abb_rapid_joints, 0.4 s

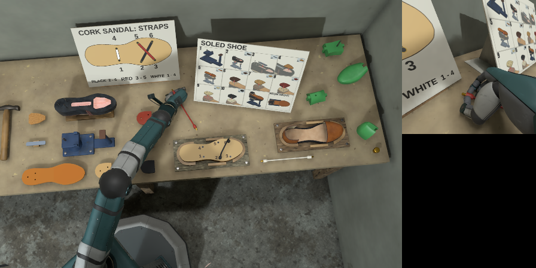R joints 64 52 77 0 53, 427 -675 -3, 60 -15 -78, -23 -97 1, 0, tips 18 35 106, 19 57 107, 7 44 67. Torso joints 481. Base. Camera -115 -347 1482, 21 -19 -96, -67 -75 0
MoveAbsJ [64.2,52.1,76.7,-0.2,52.5], vmax, fine, tool0;
g_MoveTo 0.1;
Set_thumb [18.4,34.9,106.0];
Set_index [18.6,56.5,107.5];
Set_middle [6.6,43.6,66.7];
Set_torso [481.0];
Set_base [0.0,0.0,0.0];

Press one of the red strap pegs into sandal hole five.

MoveAbsJ [64.4,47.4,76.6,4.6,44.4], vmax, fine, tool0;
g_MoveTo 0.6;
Set_thumb [18.4,45.9,100.1];
Set_index [20.5,45.4,101.7];
Set_middle [6.6,43.6,61.9];
